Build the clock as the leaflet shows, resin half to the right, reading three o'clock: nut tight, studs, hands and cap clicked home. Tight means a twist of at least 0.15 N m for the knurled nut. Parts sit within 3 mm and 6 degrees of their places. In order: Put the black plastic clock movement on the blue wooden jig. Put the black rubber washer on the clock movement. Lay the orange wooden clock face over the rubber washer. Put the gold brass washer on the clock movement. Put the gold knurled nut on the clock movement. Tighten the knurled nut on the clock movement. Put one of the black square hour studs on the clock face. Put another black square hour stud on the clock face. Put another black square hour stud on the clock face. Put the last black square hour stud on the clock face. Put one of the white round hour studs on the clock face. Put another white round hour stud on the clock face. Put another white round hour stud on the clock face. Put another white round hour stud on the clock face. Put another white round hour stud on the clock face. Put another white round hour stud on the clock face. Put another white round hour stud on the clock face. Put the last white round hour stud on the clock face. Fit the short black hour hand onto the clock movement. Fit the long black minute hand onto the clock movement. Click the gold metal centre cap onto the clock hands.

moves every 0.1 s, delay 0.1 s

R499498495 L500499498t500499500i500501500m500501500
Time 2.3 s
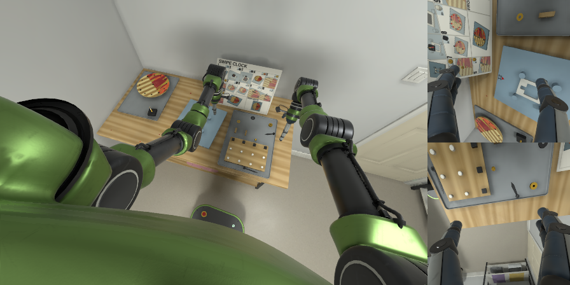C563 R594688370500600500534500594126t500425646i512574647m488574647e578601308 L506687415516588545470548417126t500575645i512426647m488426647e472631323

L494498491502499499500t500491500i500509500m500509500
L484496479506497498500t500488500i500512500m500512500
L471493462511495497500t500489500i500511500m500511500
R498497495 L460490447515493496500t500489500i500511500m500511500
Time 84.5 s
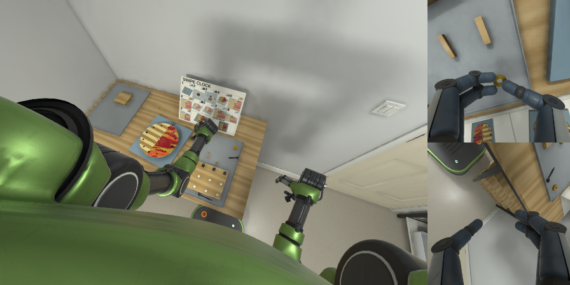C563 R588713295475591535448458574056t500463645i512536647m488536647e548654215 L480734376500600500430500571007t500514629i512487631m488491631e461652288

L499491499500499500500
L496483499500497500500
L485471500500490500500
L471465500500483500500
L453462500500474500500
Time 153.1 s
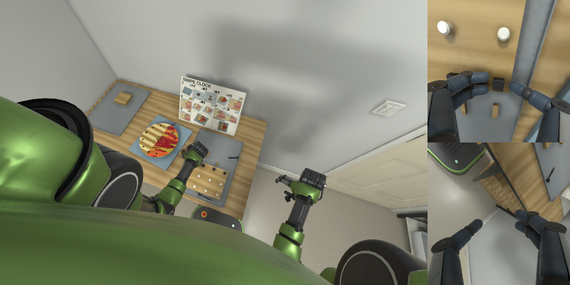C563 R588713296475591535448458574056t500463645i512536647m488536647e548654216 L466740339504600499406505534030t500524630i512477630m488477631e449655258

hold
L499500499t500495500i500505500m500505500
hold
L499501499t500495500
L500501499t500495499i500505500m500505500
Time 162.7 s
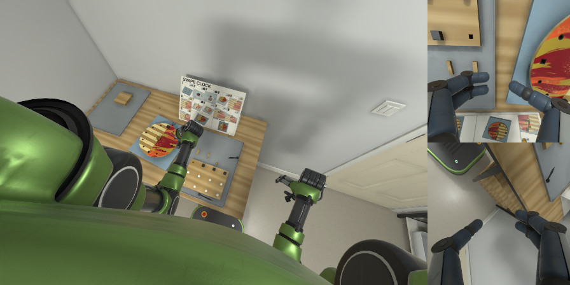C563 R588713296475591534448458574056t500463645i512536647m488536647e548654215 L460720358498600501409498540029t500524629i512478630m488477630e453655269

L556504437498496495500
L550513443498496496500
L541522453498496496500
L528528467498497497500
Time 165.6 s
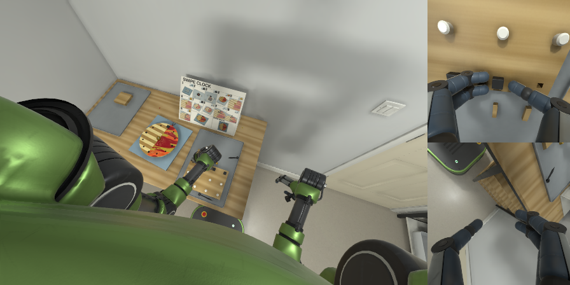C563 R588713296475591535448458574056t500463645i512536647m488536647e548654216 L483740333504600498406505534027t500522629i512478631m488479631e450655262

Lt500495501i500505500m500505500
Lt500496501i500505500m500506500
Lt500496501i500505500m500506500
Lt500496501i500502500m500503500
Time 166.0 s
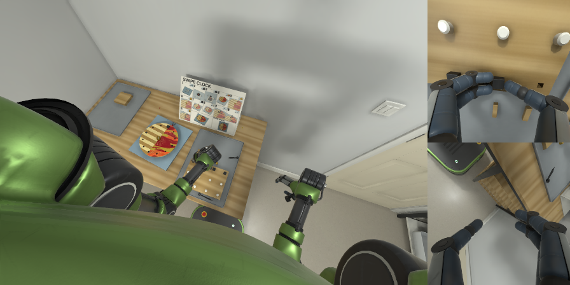C563 R588713296475591535448458574056t500463645i512536647m488536647e548654216 L483740333505600498406505534016t500517629i512484631m488484631e449655262

Lt500499500i500501499m500501499
Lt500497498i500503498m500503497
Lt500496497i500505497m500505497
hold
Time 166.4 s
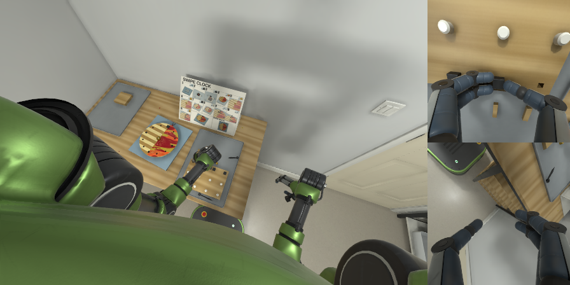C563 R588713296475591535448458574056t500463645i512536647m488536647e548654216 L483740333505600498406505534014t500516629i512484631m488485631e449655262

Lt500496498
hold
hold
hold
hold
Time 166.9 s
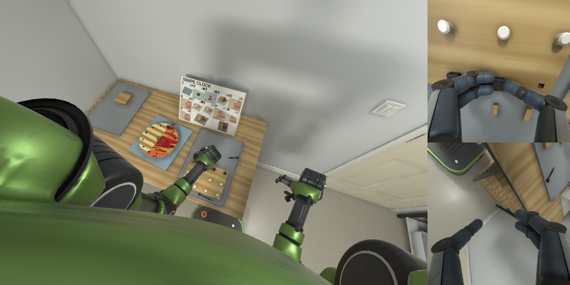C563 R588713296475591535448458574056t500463645i512536647m488536647e548654216 L483740333505600498406506534013t500515628i512485630m488485631e449655262

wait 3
L499498499
L499496499
L499492499
L500489499
L500486499
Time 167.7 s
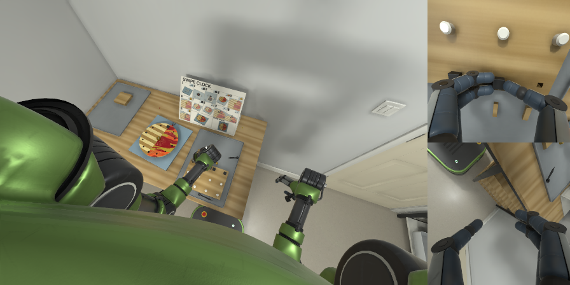C563 R588713296475591534448458574056t500463645i512536647m488536647e548654216 L483739333505600498406506534013t500515628i512485630m488485631e449655261

L499483499
L498479500
L495475501
L485467508501501501500
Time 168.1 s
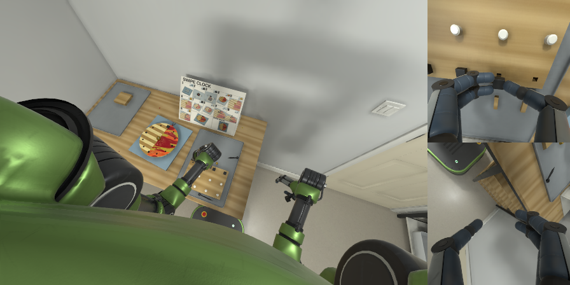C563 R588713296475591535448458574056t500463645i512536647m488536647e548654216 L483734333505600498406506534013t500515628i512485630m488485631e448655260

L473461516501503502500
L456460526501504503500
L443464534501506503500
L432475540502506504500
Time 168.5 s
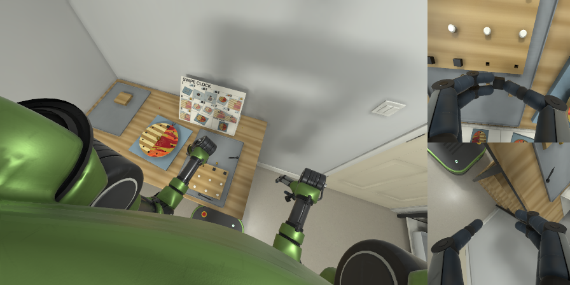C563 R588713296475591535448457574056t500463645i512536647m488536647e548654216 L474723339504600499407504537013t500515628i512485630m488485631e447655258

L426486543502506504500
L422494545502506504500
L422499545502506504500
L429508541502506504500
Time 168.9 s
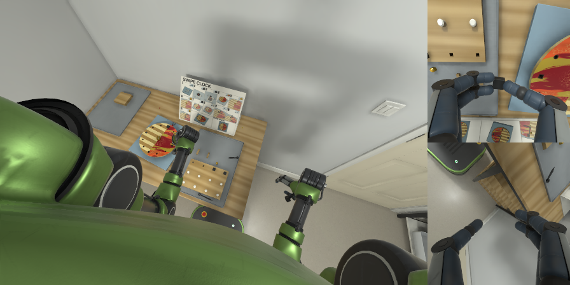C563 R588713296475591535448457574056t500463645i512536647m488536647e548654216 L452718352501600499410501543013t500515628i512485630m488485631e450655260

L439516535503505504500
L457523524502504503500
L474524514
L488518507
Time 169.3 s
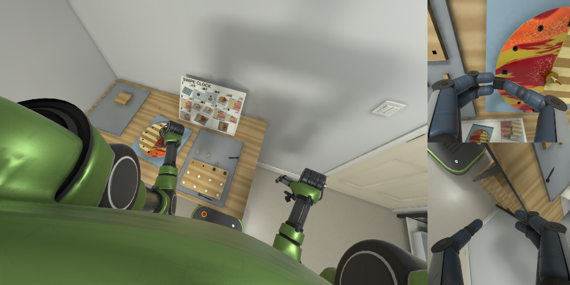C563 R588713296475591535448458574056t500463645i512536647m488536647e548654215 L434723362498600501412498548013t500515628i512485630m488485631e451655267

hold
L499504500501500501500
hold
hold
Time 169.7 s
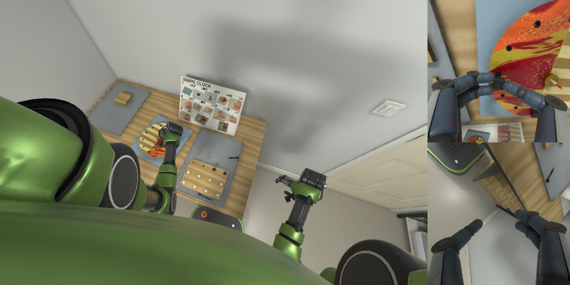C563 R588713296475591535448458574056t500463645i512536647m488536647e548654215 L432726364497600501412497548013t500515628i512485630m488485631e451655269

hold
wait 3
L499502500500498499500
L499505500499495498500
L499508500
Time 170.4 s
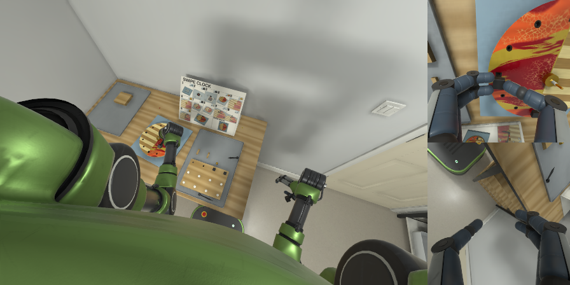C563 R588713296475591535448458574056t500463645i512536647m488536647e548654215 L433727364497600502412496548013t500515628i512485630m488485631e451655269

L499509500
L500509499
L500507499
L500506499
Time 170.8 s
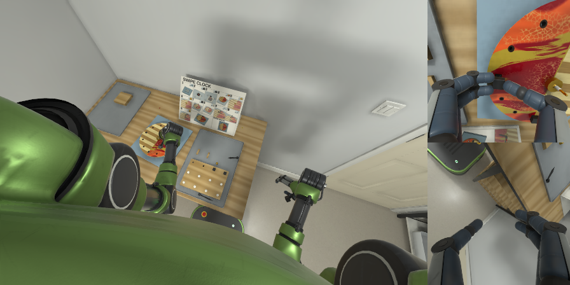C563 R588713296475591534448458574056t500463645i512536647m488536647e548654215 L432729364498600501410498544013t500515628i512485630m488485631e451655271

L500505499
L500504499
hold
hold
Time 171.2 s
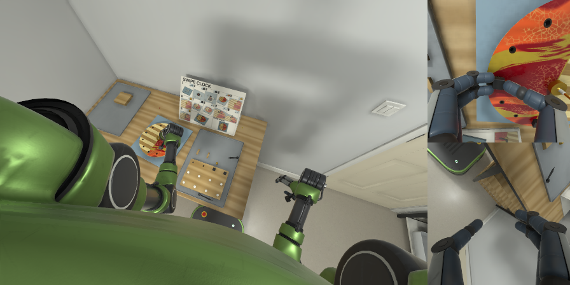C563 R588713296475591535448458574056t500463645i512536647m488536647e548654215 L432731364498600501410498544013t500515628i512485630m488485631e451655272

hold
hold
hold
L500502499
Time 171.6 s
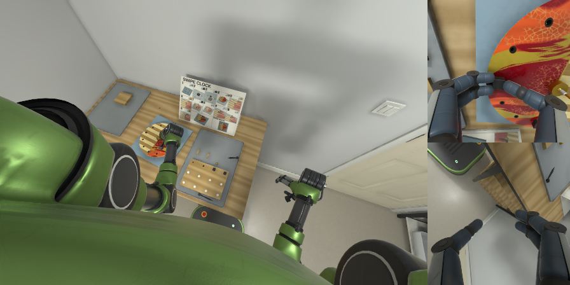C563 R588713296475591534448458574056t500463645i512536647m488536647e548654215 L432732364498600501410498544013t500515628i512485630m488485631e451655272

L500504499
L499505499
L499505499
hold
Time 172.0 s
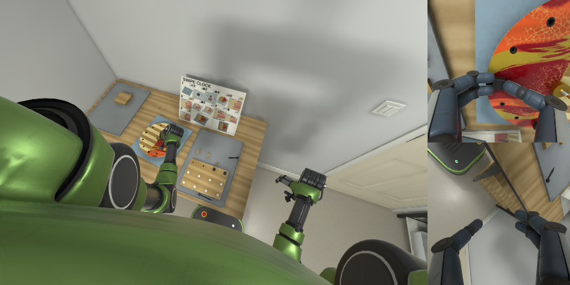C563 R588713296475591535448458574056t500463645i512536647m488536647e548654215 L432733364498600501410498544013t500515628i512485630m488485631e451655272

hold
L499500499
L499497499
L499496499
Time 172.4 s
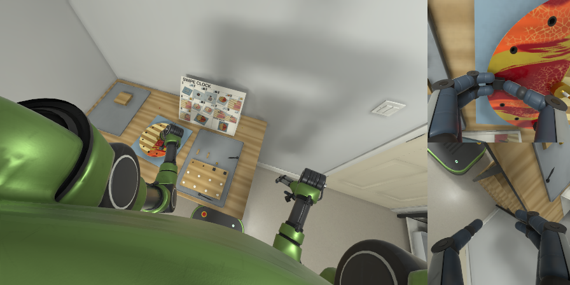C563 R588713296475591535448457574056t500463645i512536647m488536647e548654216 L432733364498600501410498544013t500515628i512485630m488485630e451655273

L500495499
hold
hold
hold
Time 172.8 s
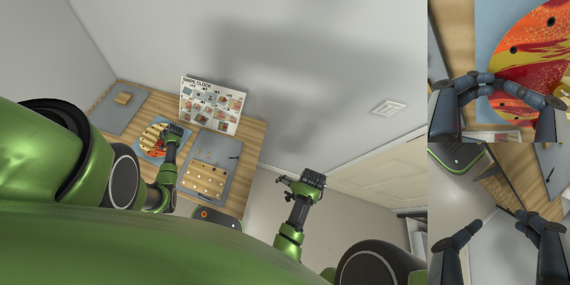C563 R588713295475591534448458574056t500463645i512536647m488536647e548654215 L432732364498600501410498544013t500516629i512485630m488485631e451655272

L500498499
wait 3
L500501499t500498499i500502500m500502499
L500502499t500499500i500501500m500501500
L500502499t500502500i500499500m500498500
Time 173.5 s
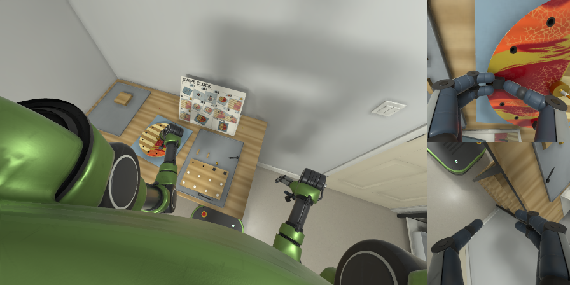C563 R588713296475591534448458574056t500463645i512536647m488536647e548654215 L432732364499600501410498544014t500516629i512485631m488485631e451655272

Lt500503500i500497500m500497500
Lt500504499i500496499m500496499
L500498499t500506500i500493500m500493500
L500496499m500494500
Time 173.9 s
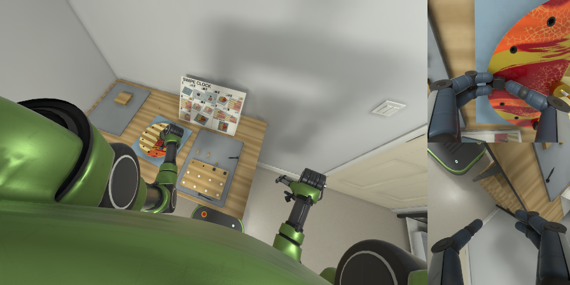C563 R588713296475591535448458574056t500463645i512536647m488536647e548654215 L432733364498600501410498544020t500519629i512482630m488482631e451655272

L500492499
L500486499
L500479499
L504471497
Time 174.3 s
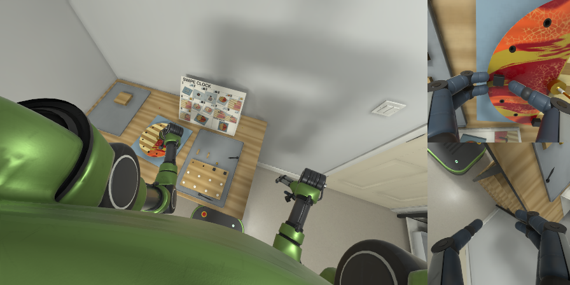C563 R588713296475591534448458574056t500463645i512536647m488536647e548654215 L432730364498600501410498544029t500523629i512477631m488477631e451655272

L510467493
L528474483500499499500
L547484473499498499500
L563493464499497498500
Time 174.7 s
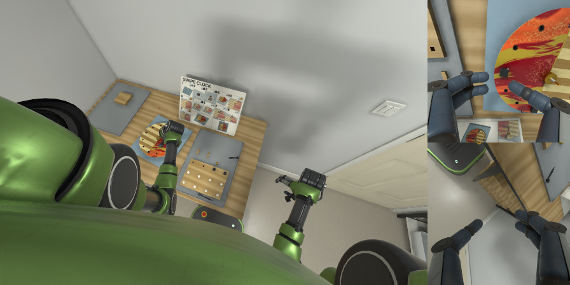C563 R588713296475591534448458574056t500463645i512536647m488536647e548654215 L437721361499600501410498544029t500523629i512477631m488477631e451655268

L571497459499497498500
L574499457499496498500
L575500457499496497500
L575500457499496497500
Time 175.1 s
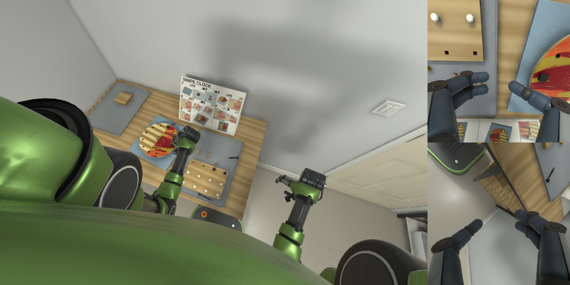C563 R588713296475591535448458574056t500463645i512536647m488536647e548654216 L458720350500600500409500541029t500523629i512477631m488477631e450655261

L575500456498497497500
L575501456498497497500
L573503457498497497500
L565512462499497497500
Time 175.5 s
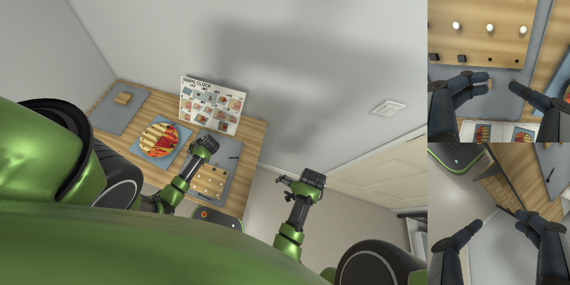C563 R588713296475591534448458574056t500463645i512536647m488536647e548654216 L481720337502600500407502537029t500523629i512477631m488477631e448655259

L554521468499497497500
L537527478
L522526487
L510519494
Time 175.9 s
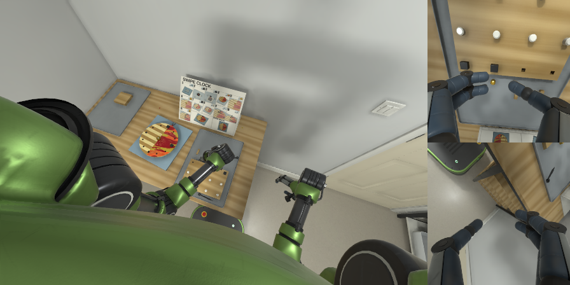C563 R588713296475591534448458574056t500463645i512536647m488536647e548654216 L497726328504600499406504535029t500523629i512477631m488477631e450655263

hold
L501504498
hold
hold
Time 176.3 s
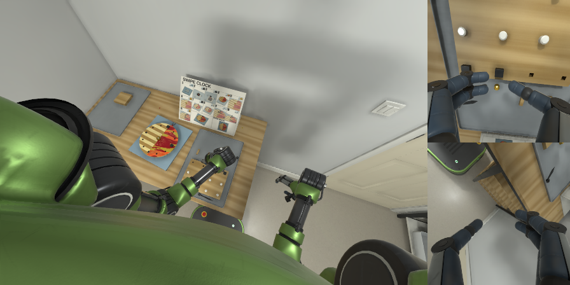C563 R588713296475591535448458574056t500463645i512536647m488536647e548654215 L499730327505600499406505535029t500523629i512477631m488477631e451655264

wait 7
L499500500
hold
hold
hold
L499499499
hold
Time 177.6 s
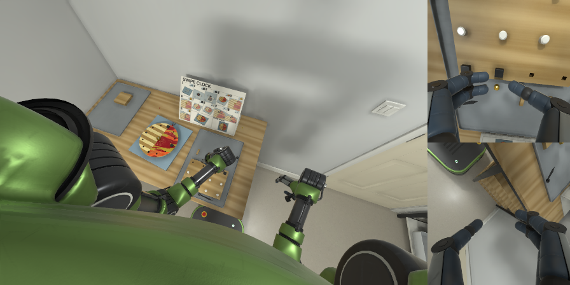C563 R588713296475591535448458574056t500463645i512536647m488536647e548654215 L499730327505600499406505535029t500523629i512477631m488477631e451655264

hold
L500509499499500500500
L500518499
L500524499
L499524499
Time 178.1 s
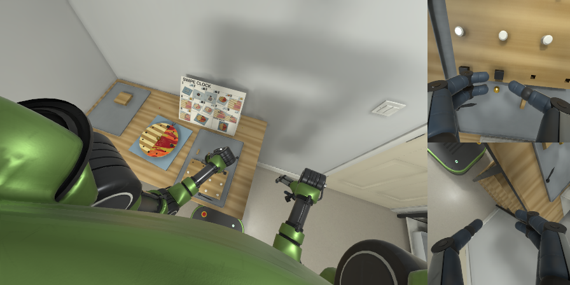C563 R588713296475591535448458574056t500463645i512536647m488536647e548654216 L499733327505600498406505535029t500523629i512477631m488477631e452655265

L499520499
L500515499
L500509499
hold
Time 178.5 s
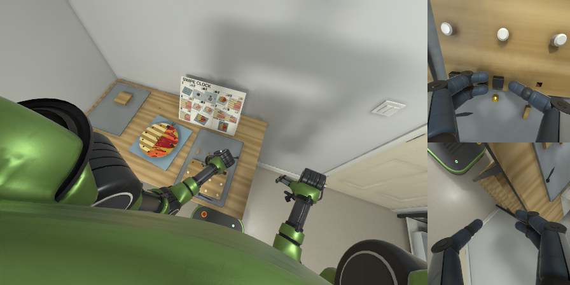C563 R588713296475591535448458574056t500463645i512536647m488536647e548654215 L499740327505600498406505535029t500523629i512477631m488477631e453655266

hold
Lt500501501
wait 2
Lt500496501i500505500m500505500
hold
Lt500496501i500505500m500505500
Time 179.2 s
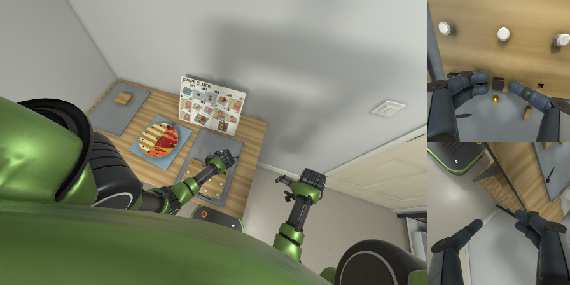C563 R588713296475591535448458574056t500463645i512536647m488536647e548654216 L499740327505600498406505534028t500523629i512478631m488477631e453655267

Lt500495500i500505500m500505500
Lt500495500i500505500m500505500
L499500499t500495500i500505500m500505500
Lt500500501i500502500m500501500
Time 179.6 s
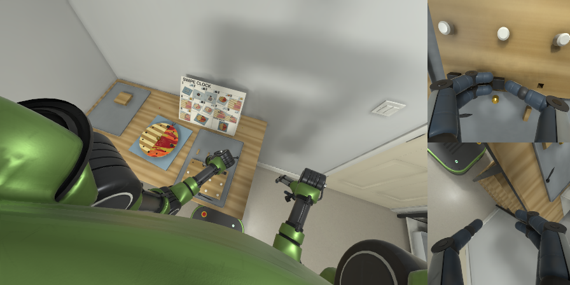C563 R588713296475591535448458574056t500463645i512536647m488536647e548654216 L499740327505600498406505535016t500517629i512484631m488484631e454655266

L499500499t500499499i500501499m500502499
Lt500497498i500503498m500503498
Lt500495497i500504497m500504497
hold
Li500504498m500504498
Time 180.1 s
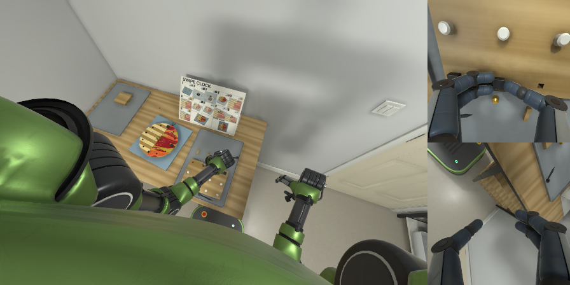C563 R588713296475591535448458574056t500463645i512536647m488536647e548654216 L499740327505600498406505535014t500516629i512485630m488485631e453655266

hold
hold
Lt500495498
hold
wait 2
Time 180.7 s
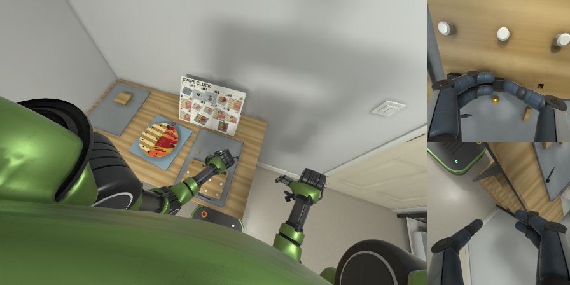C563 R588713296475591535448458574056t500463645i512536647m488536647e548654215 L499740327505600498406505535013t500515629i512485630m488485630e453655266

L500498499
L500497499
L499494499
L499491500
L499487500
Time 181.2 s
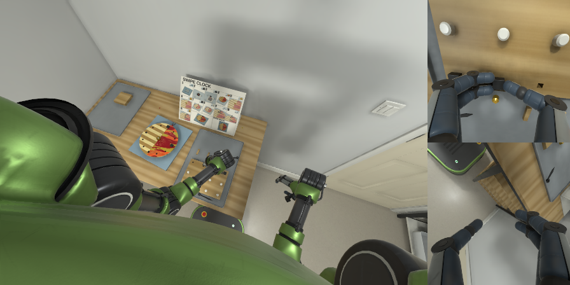C563 R588713296475591535448458574056t500463645i512536647m488536647e548654215 L499740327505600498406505535013t500515629i512485630m488485630e453655266

L500485500
L499481499
L497477500
L488470502
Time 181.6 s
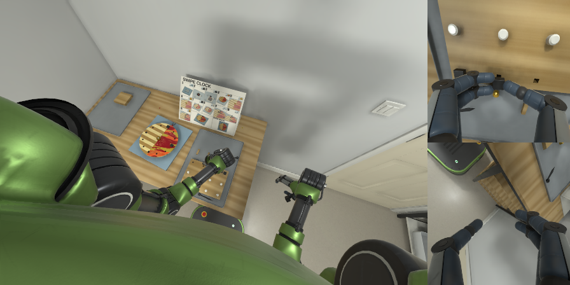C563 R588713296475591535448458574056t500463645i512536647m488536647e548654215 L499735327505600498406505535013t500515629i512485630m488485630e452655265

L474462506501501501500
L456460510501502501500
L438462515501503502500
L424472518501503502500
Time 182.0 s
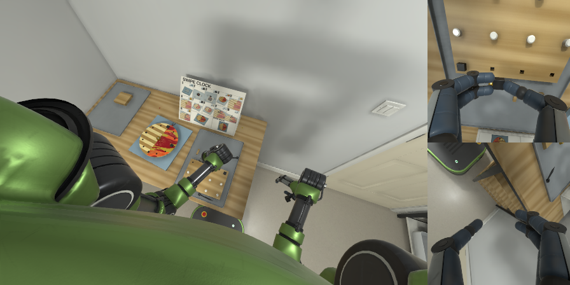C563 R588713296475591535448457574056t500463645i512536647m488536647e548654215 L493725329505600498407505535013t500515629i512485630m488485630e448655261

L415483521501503502500
L410492521501503503500
L409497522501504503500
L409499522502504503500
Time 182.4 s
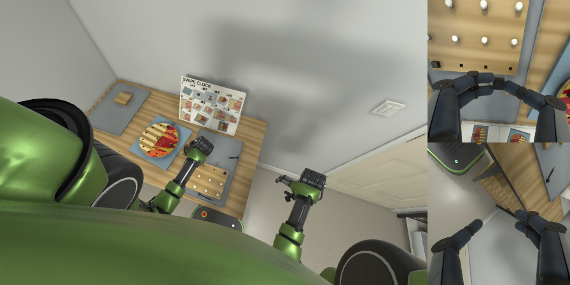C563 R588713296475590535448457574056t500463645i512536647m488536647e548654216 L469718335504600498408504538013t500515629i512485630m488485630e445654252

L408500522502504503500
L408500522502504504500
L408500523502503504500
L407500523502503504500
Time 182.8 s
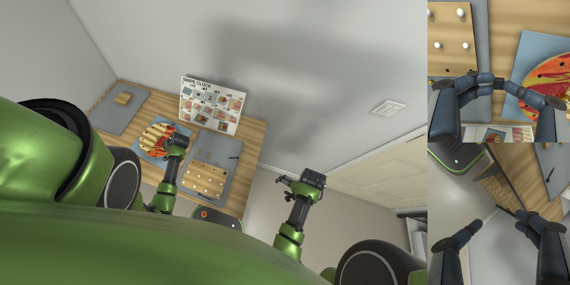C563 R588713296475590535448457574056t500463645i512536647m488536647e548654216 L442718342502600499409502542013t500515629i512485630m488485630e450654250

L407500523502503503500
L412504522502504503500
L421512519502504503500
L438520514
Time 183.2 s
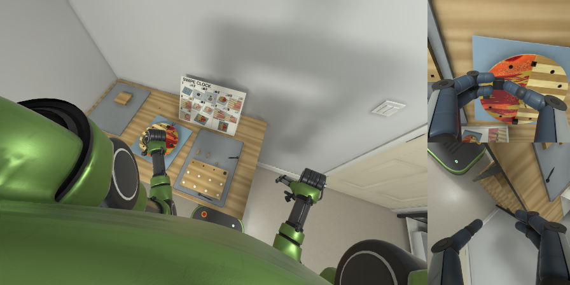C563 R588713296475591535448457574056t500463645i512536647m488536647e548654216 L414718349500600500411500545013t500515629i512485630m488485630e453655258

L458524509
L477522505501501502500
hold
hold
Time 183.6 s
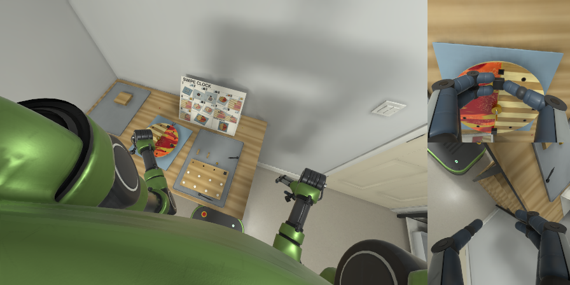C563 R589713296475591534448458574056t500463645i512536647m488536647e549654215 L398725353498600501412498548013t500515629i512485630m488485630e450655266

hold
hold
L500500499
hold
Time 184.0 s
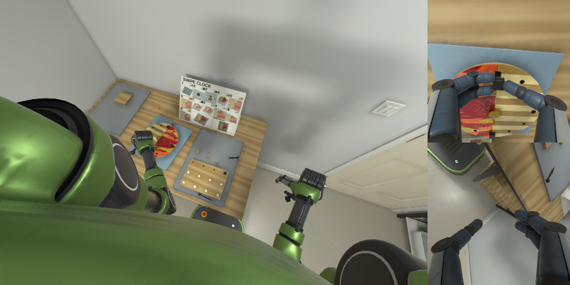C563 R588713296475591534448458574056t500463645i512536647m488536647e548654215 L397726354497600502412496548013t500515629i512485630m488485630e450655267

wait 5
L499503498499501498500
L499505497499502497500
L499508497499502497500
L500509498
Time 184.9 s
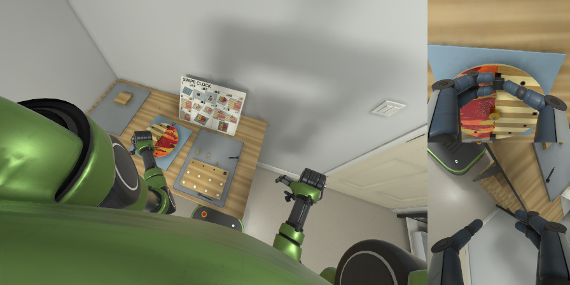C563 R588713296475591534448458574056t500463645i512536647m488536647e548654215 L397728353499600501413498549013t500515629i512485630m488485630e450655268

L500508498499501499500
L500507499
L500506499
L500505499
